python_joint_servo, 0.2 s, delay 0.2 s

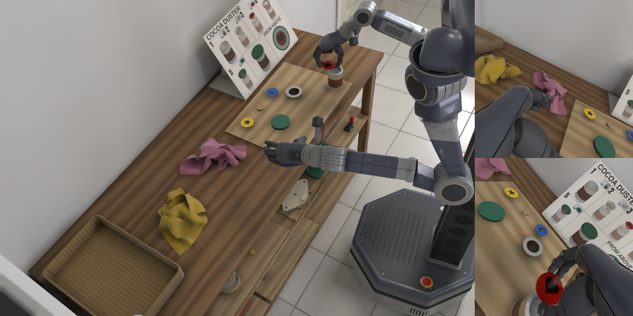R joints 77 7 -73 107 16 -72 -13, 457 -215 933, 1 1 -100, 98 19 1, 45, tips 15 16 124, 24 77 126, 6 76 125, -10 41 63, -21 39 57. L joints -39 -21 50 106 56 -40 21, 460 215 970, 40 -71 -57, -87 -49 0, 96, tips 15 12 123, 21 -106 124, 4 -106 125, -13 -107 122, -28 -104 102. Torso joints 701. Base. Camera 67 1044 2053, 37 -52 -77, -90 -41 -15
right.servo_j([1.348, 0.126, -1.273, 1.867, 0.275, -1.262, -0.223])
right.gripper.move(0.045)
right.move_thumb(0.015, 0.016, 0.124)
right.move_index(0.024, 0.077, 0.126)
right.move_middle(0.006, 0.076, 0.125)
right.move_ring(-0.010, 0.041, 0.063)
right.move_little(-0.021, 0.039, 0.057)
left.servo_j([-0.672, -0.365, 0.879, 1.851, 0.973, -0.691, 0.372])
left.gripper.move(0.096)
left.move_thumb(0.015, 0.012, 0.123)
left.move_index(0.021, -0.106, 0.124)
left.move_middle(0.004, -0.106, 0.125)
left.move_ring(-0.013, -0.107, 0.122)
left.move_little(-0.028, -0.104, 0.102)
torso.move(0.701)
base.move(0.000, 0.000, 0.000)

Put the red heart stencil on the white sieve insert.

right.servo_j([1.489, -0.037, -1.226, 1.921, 0.249, -1.328, -0.455])
right.gripper.move(0.030)
right.move_thumb(0.015, 0.019, 0.124)
right.move_middle(0.006, 0.074, 0.125)
right.move_ring(-0.010, 0.041, 0.062)
left.servo_j([-0.672, -0.364, 0.879, 1.850, 0.970, -0.691, 0.373])
